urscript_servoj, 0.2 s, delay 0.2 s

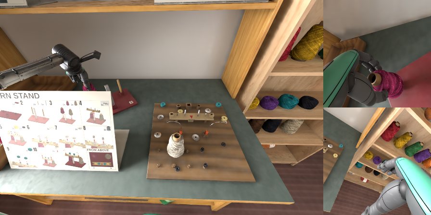R joints 46 90 11 118 97 -102 29, 352 -371 436, 0 0 -100, 100 0 0, 96, tips 15 -12 123, 21 106 124, 4 106 125, -13 107 122, -28 104 102. L joints 83 69 -81 80 53 -69 64, 581 512 135, 0 0 -100, -70 -71 0, 43, tips 15 -16 125, 24 -74 126, 6 -75 125, -10 -43 56, -22 -42 51. Torso joints 271. Base. Head 12 39. Camera 126 18 509, 70 17 -70, 21 -98 -2
servoj([0.7961, 1.5789, 0.1880, 2.0531, 1.6948, -1.7799, 0.5007]) # right
rq_move(0) # right
set_thumb([0.015, -0.012, 0.123]) # right
set_index([0.021, 0.106, 0.124]) # right
set_middle([0.004, 0.106, 0.125]) # right
set_ring([-0.013, 0.107, 0.122]) # right
set_little([-0.028, 0.104, 0.102]) # right
servoj([1.4561, 1.1956, -1.4057, 1.3970, 0.9267, -1.1976, 1.1145]) # left
rq_move(140) # left
set_thumb([0.015, -0.016, 0.125]) # left
set_index([0.024, -0.074, 0.126]) # left
set_middle([0.006, -0.075, 0.125]) # left
set_ring([-0.010, -0.043, 0.056]) # left
set_little([-0.022, -0.042, 0.051]) # left
set_torso([0.271])
set_base([0.000, 0.000, 0.0000])
set_head([0.2141, 0.6754])

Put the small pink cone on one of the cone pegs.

servoj([0.7962, 1.5806, 0.1875, 2.0524, 1.6961, -1.7788, 0.5001]) # right
servoj([1.4399, 1.1924, -1.4701, 1.3873, 0.9174, -1.1205, 1.1665]) # left
rq_move(179) # left
set_thumb([0.016, -0.032, 0.122]) # left
set_index([0.024, -0.067, 0.124]) # left
set_middle([0.006, -0.067, 0.123]) # left
set_ring([-0.011, -0.042, 0.056]) # left
set_head([0.2167, 0.6750])
